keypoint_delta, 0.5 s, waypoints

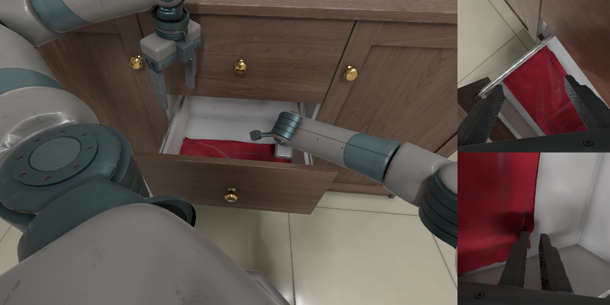R 187 619 542, 16 82 55, 11 -57 82, 17. L -134 373 496, -12 99 11, 58 -2 81, 90. Camera 987, 0 78 63, 100 0 0

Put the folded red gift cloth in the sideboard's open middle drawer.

R502505497498506490501491511 L500500500
